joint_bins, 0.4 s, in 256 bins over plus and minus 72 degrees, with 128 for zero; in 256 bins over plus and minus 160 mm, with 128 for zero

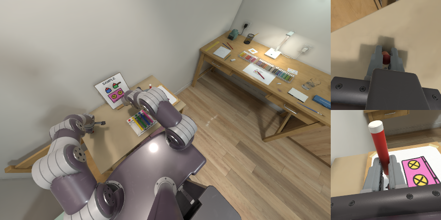R joints -8 67 50 28 106 -80 143, 521 -339 124, 2 -96 -29, -100 -2 2, 16. L joints -6 62 40 43 -48 31 103, 584 217 28, 24 36 -90, 83 -56 0, 16. Torso joints 785. Base. Camera -7 -43 863, 36 -32 -88, -66 -75 0

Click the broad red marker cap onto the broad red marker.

123 131 127 131 124 122 120 1 128 118 133 133 126 123 129 0 128 128 128 128
